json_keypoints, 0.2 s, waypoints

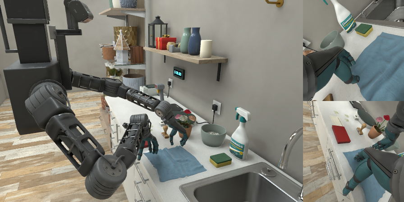R 436 -138 964, -14 -12 -98, 78 59 -19, 96, tips 15 -12 123, 21 106 124, 4 106 125, -13 107 122. L 643 -89 957, -11 2 -99, -96 26 11, 42, tips 15 -19 124, 21 -75 125, 4 -75 125, -13 -76 122. Base. Camera 134 -1006 1571, 34 88 -33, 93 -36 0
{"right": {"points": [452.8, -123.4, 1082.0, 390.4, -172.3, 974.9, 481.4, -103.7, 953.3], "thumb": [15.5, -12.3, 122.7], "index": [21.0, 105.6, 124.2], "middle": [3.5, 105.8, 125.2], "ring": [-12.6, 107.1, 121.5]}, "left": {"points": [655.9, -90.8, 1076.6, 613.1, -80.6, 960.7, 672.2, -96.6, 953.9], "thumb": [15.0, -18.6, 124.1], "index": [21.1, -75.1, 125.2], "middle": [4.0, -75.3, 125.0], "ring": [-12.7, -75.5, 122.1]}, "base": [0.0, 0.0, 0.000]}

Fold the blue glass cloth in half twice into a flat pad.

{"right": {"points": [455.3, -107.1, 1078.6, 394.1, -158.8, 972.1, 482.1, -86.6, 949.6], "thumb": [15.6, -12.2, 122.7], "middle": [3.6, 105.1, 125.5], "ring": [-12.6, 107.3, 121.5]}, "left": {"points": [661.4, -82.0, 1070.8, 616.5, -75.4, 955.6, 676.7, -85.6, 947.9], "thumb": [15.3, -18.9, 124.2], "index": [21.1, -75.3, 125.2], "middle": [4.0, -75.2, 125.0], "ring": [-12.7, -75.3, 122.0]}, "base": [0.0, 0.2, 0.000]}
